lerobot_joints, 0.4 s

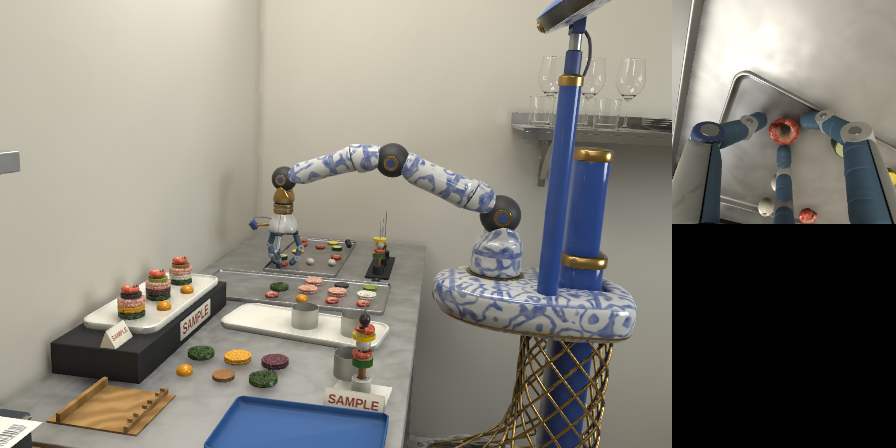R joints -3 60 -8 50 7 71 89, 686 2 18, 0 0 -100, -3 -100 0, 43, tips 0 -29 146, 26 14 146, -25 14 146. Torso joints 506. Base. Camera 233 1734 498, 16 -97 -20, -98 -17 4
{"j1.pos": -3.4, "j2.pos": 60.0, "j3.pos": -7.9, "j4.pos": 50.0, "j5.pos": 7.4, "j6.pos": 70.5, "j7.pos": 88.8, "grip.pos": 30, "thumb_x.pos": 0.0, "thumb_y.pos": -29.4, "thumb_z.pos": 146.4, "index_x.pos": 25.7, "index_y.pos": 14.4, "index_z.pos": 146.1, "middle_x.pos": -25.1, "middle_y.pos": 14.5, "middle_z.pos": 146.2, "t1.pos": 506.2, "forward.pos": 0.0, "left.pos": 0.0, "turn_left.pos": 0.0}

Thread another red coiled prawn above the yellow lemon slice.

{"j1.pos": -3.3, "j2.pos": 60.0, "j3.pos": -7.8, "j4.pos": 50.0, "j5.pos": 7.5, "j6.pos": 70.4, "j7.pos": 88.7, "grip.pos": 21, "thumb_x.pos": 0.0, "thumb_y.pos": -21.5, "thumb_z.pos": 146.4, "index_x.pos": 20.2, "index_y.pos": 11.3, "index_z.pos": 146.1, "middle_x.pos": -19.9, "middle_y.pos": 11.5, "middle_z.pos": 146.2, "t1.pos": 506.1, "forward.pos": 0.1, "left.pos": 0.0, "turn_left.pos": 0.0}
